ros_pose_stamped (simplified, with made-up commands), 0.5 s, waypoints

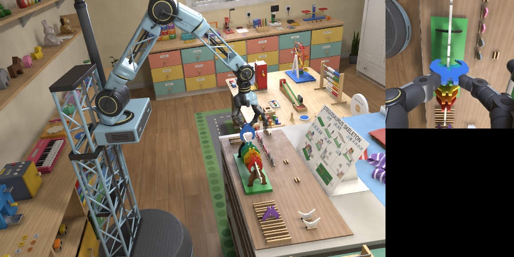R 692 60 280, 2 1 -100, 99 14 2, 23, tips 0 -24 175, 30 95 176, 0 22 177, -30 95 176. Camera 612 -1371 1071, -12 87 -48, 99 7 -12
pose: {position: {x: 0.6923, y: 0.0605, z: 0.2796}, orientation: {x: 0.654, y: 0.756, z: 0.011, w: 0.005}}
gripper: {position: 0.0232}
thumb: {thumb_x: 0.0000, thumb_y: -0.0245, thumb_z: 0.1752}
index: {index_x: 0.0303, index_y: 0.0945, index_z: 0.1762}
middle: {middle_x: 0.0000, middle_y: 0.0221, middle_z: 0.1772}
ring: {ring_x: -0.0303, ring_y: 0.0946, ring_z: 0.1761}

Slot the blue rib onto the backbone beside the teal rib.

pose: {position: {x: 0.6919, y: 0.0638, z: 0.2218}, orientation: {x: 0.654, y: 0.756, z: 0.013, w: 0.004}}
gripper: {position: 0.0086}
thumb: {thumb_x: 0.0000, thumb_y: -0.0115, thumb_z: 0.1707}
index: {index_x: 0.0303, index_y: 0.0941, index_z: 0.1764}
middle: {middle_x: 0.0000, middle_y: 0.0027, middle_z: 0.1699}
ring: {ring_x: -0.0303, ring_y: 0.0945, ring_z: 0.1762}
